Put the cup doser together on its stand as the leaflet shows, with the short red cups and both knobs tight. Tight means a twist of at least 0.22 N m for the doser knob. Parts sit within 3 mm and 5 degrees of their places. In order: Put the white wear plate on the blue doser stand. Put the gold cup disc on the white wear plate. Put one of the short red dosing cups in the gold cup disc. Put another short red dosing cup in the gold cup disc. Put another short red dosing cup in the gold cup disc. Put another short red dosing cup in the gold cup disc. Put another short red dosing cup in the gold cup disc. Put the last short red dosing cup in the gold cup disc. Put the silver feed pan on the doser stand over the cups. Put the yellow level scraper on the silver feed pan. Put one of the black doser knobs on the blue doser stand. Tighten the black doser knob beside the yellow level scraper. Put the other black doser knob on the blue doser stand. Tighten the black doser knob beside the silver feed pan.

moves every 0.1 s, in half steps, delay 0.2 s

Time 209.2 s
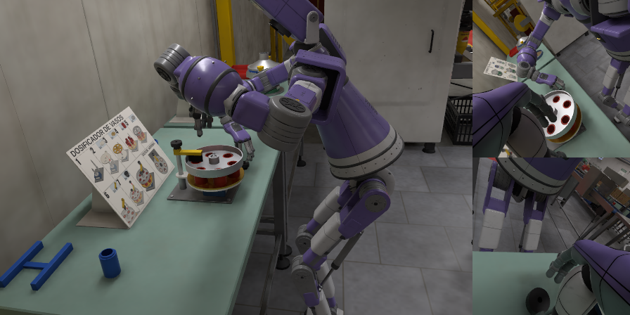C526 R493665595500600500559500419052t515513624i524580625m506580625r490540566e522611669 L468594499500600499477499403045t515483624i523423625m506423625r490460566e518574443

R500526500
hold
hold
hold
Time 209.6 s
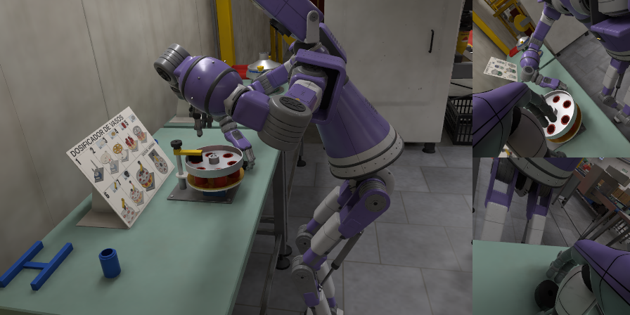C526 R493672595500600500559500419052t515513624i524580625m506580625r490540566e523613667 L468595499500600499477499403045t515483624i523423625m506423625r490460566e518574443

Rt500506500i500495500m500495500
hold
Ri500495500m500495500
Rt500504500i500495500m500495500
Rt500504500m500495500
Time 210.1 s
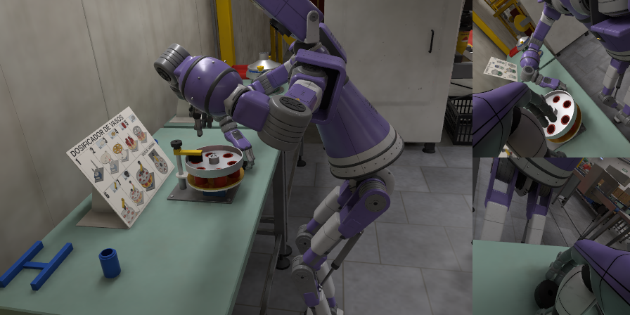C526 R493672595500600500559500419043t515518624i524576625m506576625r490540566e523613667 L468594499500600499477499403045t515483624i523423625m506423625r490460566e518574443

Rt500504500i500496500m500495500
Rt500504500i500496500m500495500
Rt500499500i500496500m501500500
Rt500501500i499500500m500499500
Rt500508499i499499500m500497499r500500499
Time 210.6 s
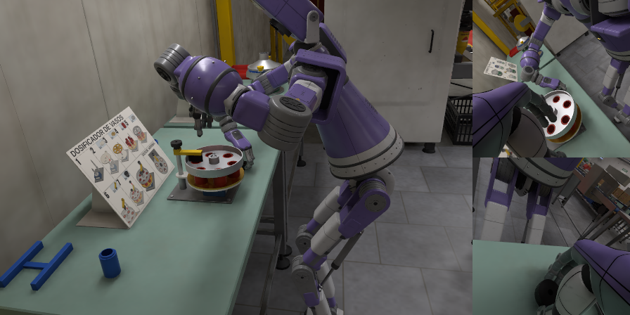C526 R493672595500600500559500419035t515521625i524571625m506571626r490540566e523613667 L468594499500600499477499403045t515483624i523423625m506423625r490460566e518574443

Rt501514497i499497499m500494498r500500497
Rt501512497m500495498
R500484500t501511498i500494499m500494498r500500497
R500452500m500493498r500500497
